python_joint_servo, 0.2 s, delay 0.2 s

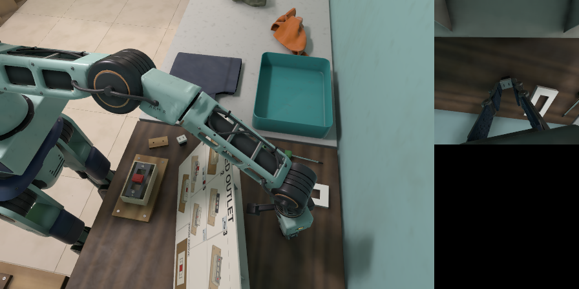R joints -2 80 -25 41 36 56 -48, 746 -60 847, 14 7 -99, -46 89 -1, 28. Torso joints 455. Base. Camera 611 -326 1601, -11 54 -83, 98 18 -1
arm.servo_j([-0.035, 1.402, -0.437, 0.724, 0.620, 0.971, -0.835])
arm.gripper.move(0.028)
torso.move(0.455)
base.move(0.000, 0.000, 0.000)

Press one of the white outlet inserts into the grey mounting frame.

arm.servo_j([-0.048, 1.275, -0.437, 0.807, 0.593, 1.020, -0.850])
arm.gripper.move(0.018)
